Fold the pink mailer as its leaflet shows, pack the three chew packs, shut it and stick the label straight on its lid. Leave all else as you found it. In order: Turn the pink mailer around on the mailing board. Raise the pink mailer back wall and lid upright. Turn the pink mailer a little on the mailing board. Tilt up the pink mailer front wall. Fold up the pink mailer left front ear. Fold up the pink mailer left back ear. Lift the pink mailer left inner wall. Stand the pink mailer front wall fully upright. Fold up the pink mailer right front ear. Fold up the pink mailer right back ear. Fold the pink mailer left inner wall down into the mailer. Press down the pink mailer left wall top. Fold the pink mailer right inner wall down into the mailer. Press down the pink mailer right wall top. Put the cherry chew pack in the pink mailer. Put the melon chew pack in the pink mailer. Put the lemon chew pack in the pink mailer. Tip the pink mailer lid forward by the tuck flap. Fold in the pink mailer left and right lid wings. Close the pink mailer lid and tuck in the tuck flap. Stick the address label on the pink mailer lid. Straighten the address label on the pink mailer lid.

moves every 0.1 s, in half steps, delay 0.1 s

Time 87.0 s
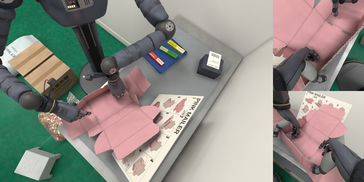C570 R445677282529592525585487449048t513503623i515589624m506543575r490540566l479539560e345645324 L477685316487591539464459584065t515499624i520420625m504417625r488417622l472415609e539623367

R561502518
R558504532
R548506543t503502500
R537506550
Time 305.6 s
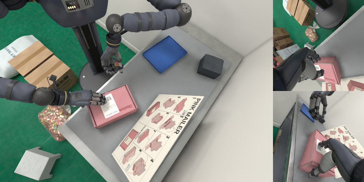C570 R453668291528595490591477534096t515488623i523603625m506603626r487607622l472603603e347595297 L484655329534563430569433474035t515478624i521428626m504428625r488428621l473426609e555613382

R439434474i499503499m498503499
R430442469
R430448466i499501500
R431448465
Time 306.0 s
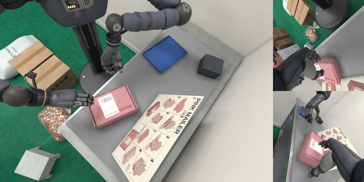C570 R439655285528596490591477534096t515488623i522606624m504606625r487607622l472603603e334591305 L483655329534562430569433474035t515478624i521428626m504428625r488428621l473426609e555613382

R445458471
R471478485
hold
hold
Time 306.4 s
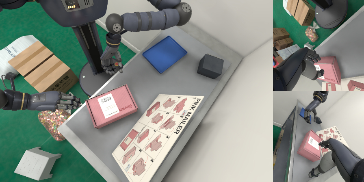C570 R431649281528596490591477534096t515488623i521604625m504606625r487607622l472603603e329590310 L483655329534562430569433474035t515478624i521428626m504428625r488428621l473426609e555613382

hold
hold
hold
hold
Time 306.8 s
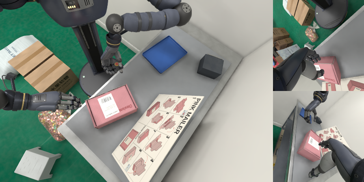C570 R431649281527596490591477534096t515488623i521604625m504606625r487607622l472603603e329590310 L484655329534562430569433474035t515478624i521428626m504428625r488428621l473426609e555613382

hold
R500500500
hold
hold
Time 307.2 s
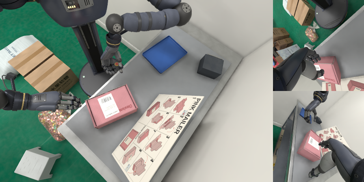C570 R431649281527596490591477534096t515488623i521604625m504606625r487607622l472603603e329590310 L484655329534562430569433474035t515478624i521428626m504428625r488428621l473426609e555613382

hold
hold
hold
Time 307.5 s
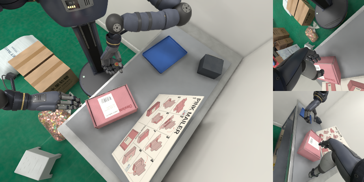C570 R431649281527596490591477534096t515488623i521604625m504606625r487607622l472603603e329590310 L484655329534562430569433474035t515478624i521428626m504428625r488428621l473426609e555613382

hold
hold
hold
hold
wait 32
done
